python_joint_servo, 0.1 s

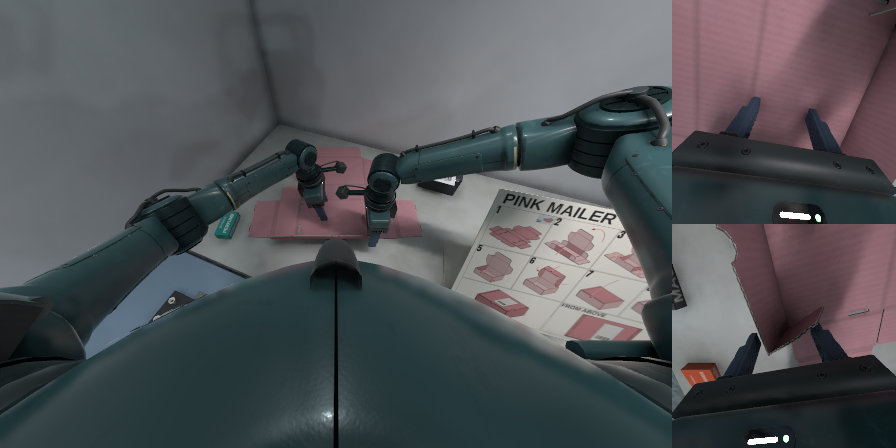R joints 88 25 -119 96 84 -61 -16, 428 -96 52, 0 0 -100, 100 0 0, 70. L joints 55 11 -67 59 63 -76 -48, 535 38 16, 0 -22 -98, -100 -1 0, 64. Torso joints 454. Base. Head 0 56. Camera 97 0 570, 56 0 -83, 0 -100 0
right.servo_j([1.529, 0.428, -2.073, 1.679, 1.471, -1.058, -0.281])
right.gripper.move(0.070)
left.servo_j([0.962, 0.200, -1.166, 1.034, 1.096, -1.327, -0.843])
left.gripper.move(0.064)
torso.move(0.454)
base.move(0.000, 0.000, 0.000)
head.move(0.000, 0.977)

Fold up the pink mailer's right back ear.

right.servo_j([1.533, 0.493, -2.077, 1.682, 1.474, -1.054, -0.346])
left.servo_j([0.945, 0.184, -1.174, 0.989, 1.095, -1.301, -0.872])
left.gripper.move(0.065)
torso.move(0.453)
